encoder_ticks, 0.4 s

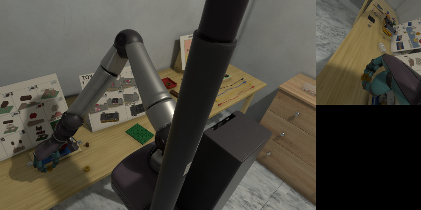R joints 8 64 39 108 33 2 -106, 423 273 830, 0 0 -100, 17 99 0, 17, tips 15 32 124, 23 65 125, 7 63 124, -10 42 56, -22 41 51. Torso joints 749. Base. Camera -192 380 1621, 53 -59 -61, -66 -74 14
2143,2774,2490,3280,2424,2067,840,17,15,32,124,23,65,125,7,63,124,-10,42,56,-22,41,51,749,0,0,2048

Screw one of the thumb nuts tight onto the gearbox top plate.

1979,2828,2355,2838,2153,2746,676,2,17,50,118,22,55,122,6,55,121,-10,43,56,-22,41,51,749,0,0,2048
